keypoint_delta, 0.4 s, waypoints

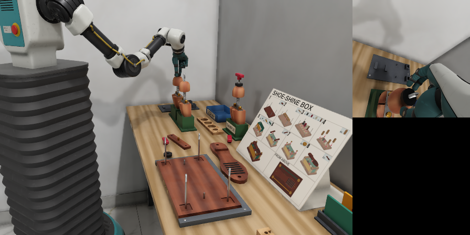R 5 280 1534, 0 100 0, 17 0 99, 41, tips 14 19 125, 24 75 125, 6 75 125, -10 40 66, -22 39 60. Base. Camera 536, 0 33 94, 100 1 0

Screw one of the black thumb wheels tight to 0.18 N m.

R502500500537500513459499489t500500500i500501500m500500500r500500499l500500500 B500500500
